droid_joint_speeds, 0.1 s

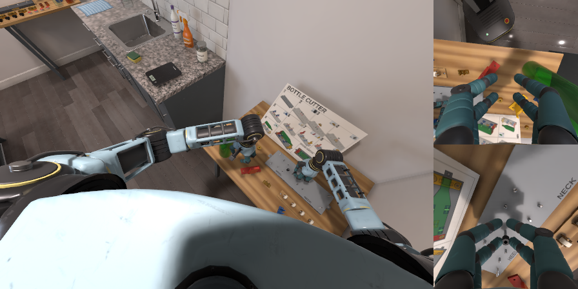R joints 7 34 -19 74 36 -73 -168, 409 -369 53, 0 0 -100, -99 10 0, 5, tips 19 -13 129, 19 8 129, -19 13 130, -19 -13 130. L joints 41 7 -71 88 -140 96 130, 383 -40 199, 1 1 -100, 51 86 1, 26, tips 18 21 131, 19 -21 131, -19 -21 131, -19 20 131. Torso joints 944. Base. Camera 115 12 803, 44 10 -89, 22 -98 0

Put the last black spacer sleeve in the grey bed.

[0.08, 0.13, -0.25, -0.06, 0.16, 0.12, 0.10, 1.00, 0.000, 0.026, -0.007, 0.000, -0.031, -0.017, 0.000, -0.031, -0.010, 0.000, 0.031, -0.011, 0.00, 0.00, 0.00, -0.01, 0.00, -0.01, 0.00, 0.77, 0.000, 0.000, 0.000, 0.000, 0.000, 0.000, 0.000, 0.000, 0.000, 0.000, 0.000, 0.000, 0.002, 0.000, 0.000, 0.00]
